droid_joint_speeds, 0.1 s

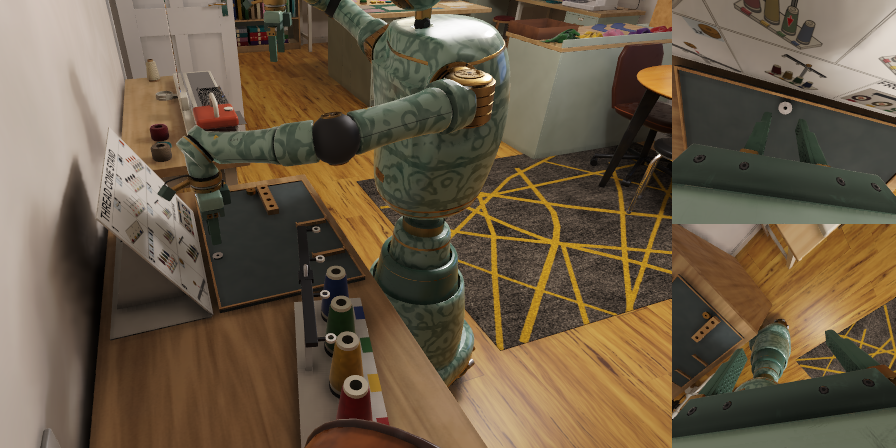R joints 157 75 -122 115 -118 137 -172, 360 -385 335, 0 0 -100, -34 -94 0, 110. L joints 94 19 -100 57 122 -94 72, 611 171 74, -1 0 -100, 12 -99 0, 35. Torso joints 325. Base. Camera 581 1083 666, -23 -81 -54, -96 26 1

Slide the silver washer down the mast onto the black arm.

[0.00, 0.00, 0.00, 0.00, 0.00, 0.00, 0.00, 0.00, 0.00, -0.01, 0.00, 0.00, -0.01, 0.01, 0.03, 0.68, 0.000, 0.000, 0.000, 0.00]
